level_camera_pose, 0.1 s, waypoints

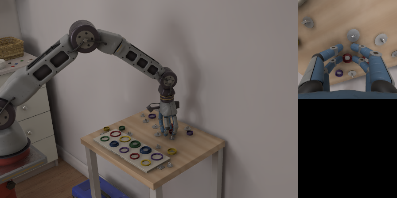R 48 813 1457, 1 100 1, -30 0 95, 17, tips 18 -17 146, 18 16 145, -18 19 146, -18 -21 146. Base. Camera 1634, -2 41 91, 100 5 0
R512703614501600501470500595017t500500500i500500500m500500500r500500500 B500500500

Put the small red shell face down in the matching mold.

R508698610501600501470500595010t500503500i500496500m500493499r500507499
